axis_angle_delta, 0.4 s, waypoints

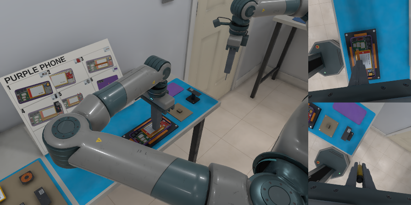R 460 -286 1000, 0 0 -100, 36 -93 0, 14. L 511 100 892, 0 0 -100, 100 -2 0, 0. Base. Camera 83 537 1545, 53 -53 -66, -70 -71 0

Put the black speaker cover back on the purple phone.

right position: 0.0 0.0 0.0; rotation: 0.88 0.47 -0.02 0.1; gripper: 0.0
left position: 0.8 -6.4 3.9; rotation: 0.00 0.01 1.00 15.9; gripper: 3.6
base: 0.0 0.0 0.0
